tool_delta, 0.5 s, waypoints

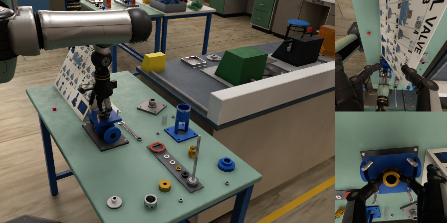R -213 664 1106, 0 100 3, -55 -2 83, 36, tips 0 -28 145, 23 85 143, 0 26 146, -23 85 143. L -361 477 1375, 15 97 -21, 83 0 56, 47, tips 0 33 145, 23 -103 129, 0 -32 147, -23 -103 129. Base. Camera 778, 4 50 86, 100 -7 0

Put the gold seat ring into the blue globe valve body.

R500500500500500500504t500498500i500501500m500503500r500501500 L500500500500500500501t500500500i500500500m500500500r500500500 B500500500
